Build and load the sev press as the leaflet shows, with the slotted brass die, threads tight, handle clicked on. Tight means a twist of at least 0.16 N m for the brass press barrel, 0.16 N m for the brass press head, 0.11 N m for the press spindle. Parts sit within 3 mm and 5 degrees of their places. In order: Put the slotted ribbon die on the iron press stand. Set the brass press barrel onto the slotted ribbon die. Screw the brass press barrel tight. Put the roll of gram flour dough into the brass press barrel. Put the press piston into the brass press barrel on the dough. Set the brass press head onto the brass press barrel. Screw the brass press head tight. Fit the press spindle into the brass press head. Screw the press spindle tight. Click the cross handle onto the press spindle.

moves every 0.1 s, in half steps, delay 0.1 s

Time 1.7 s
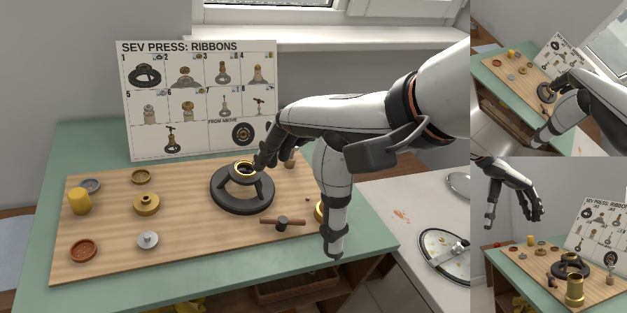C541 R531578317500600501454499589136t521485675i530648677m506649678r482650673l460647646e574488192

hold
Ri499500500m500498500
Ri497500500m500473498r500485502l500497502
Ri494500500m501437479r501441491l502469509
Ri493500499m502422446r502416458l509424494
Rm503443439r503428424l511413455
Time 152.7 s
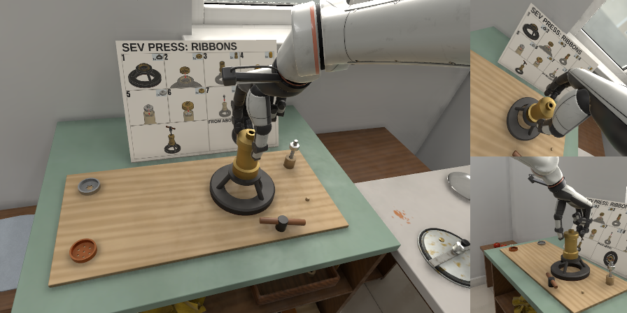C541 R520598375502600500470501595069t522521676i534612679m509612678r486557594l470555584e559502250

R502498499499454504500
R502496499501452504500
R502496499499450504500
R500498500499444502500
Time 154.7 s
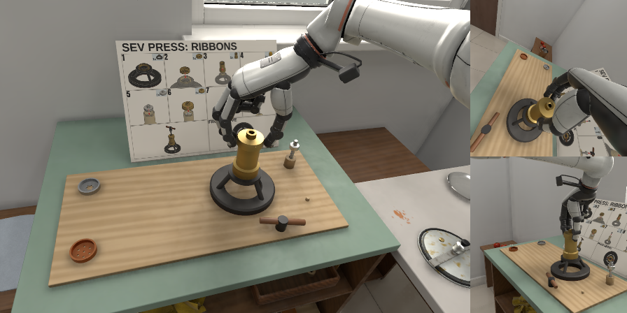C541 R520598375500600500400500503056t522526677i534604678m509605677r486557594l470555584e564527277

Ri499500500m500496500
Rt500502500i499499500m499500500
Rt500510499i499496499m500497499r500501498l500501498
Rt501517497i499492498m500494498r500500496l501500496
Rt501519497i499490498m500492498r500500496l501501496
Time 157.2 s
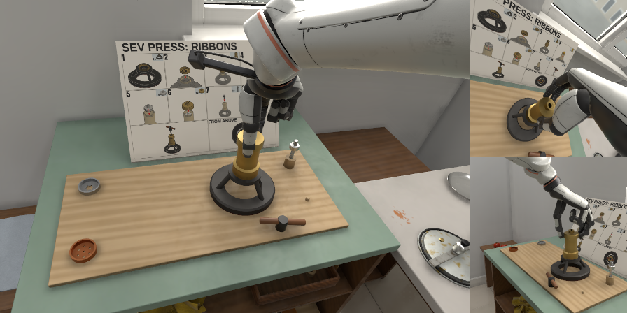C541 R520598375499600500522500598051t522528677i534601678m509601678r485561580l469560572e554502249

R499498496501586496500
R499498498499582496500
R499498498498576499500
R499498496498568499500
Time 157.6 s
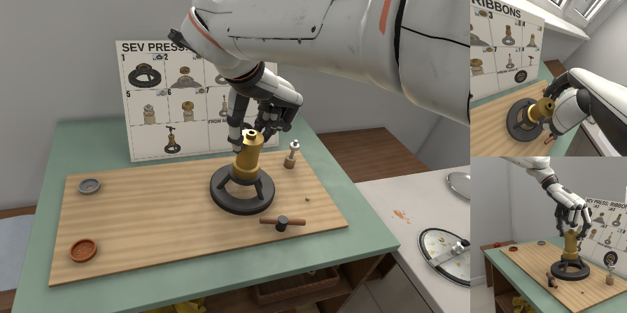C541 R520598375499600501575500567051t522528677i534601678m509601678r485561580l469560572e544512258

R499498496498562499500
R499498498498540499500
hold
R499498496
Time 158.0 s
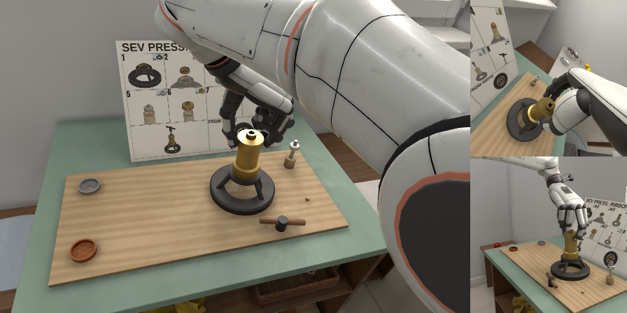C541 R520598375500600501596500529051t521528677i534601678m509601678r485561580l469560572e538526268

hold
R499498496500500500500t502514498i499491499m500493498
Rt501505499i499497499m500497499
Rt500499500i500501500m500501500
Rm500501500
Rt499498500i500501500m500501500
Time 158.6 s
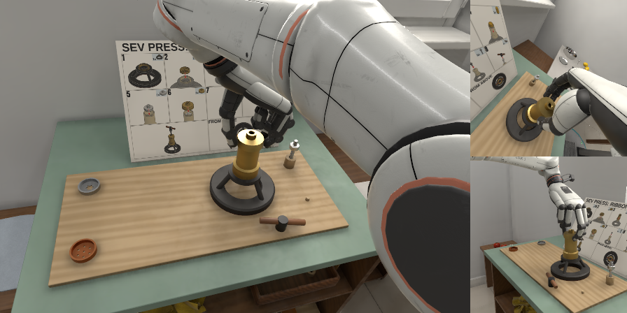C541 R520598375500600500596500529053t522528677i534602678m509602678r485561580l469560572e537526268

Rt500498500i500501500m500502500
Rt500495500i500505500m500506500r500499501l500499501
Rt500494500i499509500m500510500r501496504l501498505
Rt500496500i499509500m500507500r500497509l500498504
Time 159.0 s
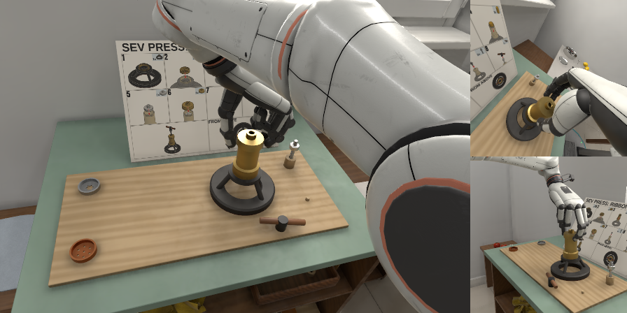C541 R520598375500600500596500529059t522525677i534605678m509605678r485561580l469559572e537526268

R502498499i500504500m500503500r500500507l501498508
R502498499500498500500r500499505l500499505
R502498499500474500500i500498500r500500503l500500504
R502498499500446500500i500499500r500500503l501500502
